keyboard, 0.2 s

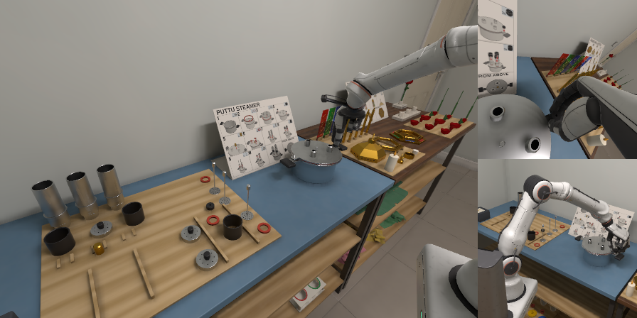R 441 438 926, -2 100 0, 36 1 93, 18, tips 22 48 176, 34 87 177, 9 87 177, -14 61 79, -31 60 72. Base. Camera 571, 1 50 86, 100 -2 0

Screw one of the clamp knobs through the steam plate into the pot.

> r1 w1 e17 x15
